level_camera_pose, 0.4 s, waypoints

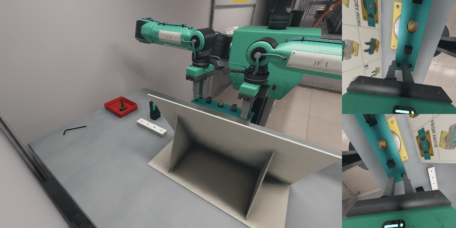R 107 308 612, 0 100 1, -75 1 -66, 24. L 256 323 484, 0 100 0, 64 1 76, 19. Base. Camera 474, -1 55 83, 100 2 0
R527577403500600501425501434024 L564581371500600500564501576019 B500500500

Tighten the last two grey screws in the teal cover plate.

R525578401500600501507501400024 L564581371500600500479500598019
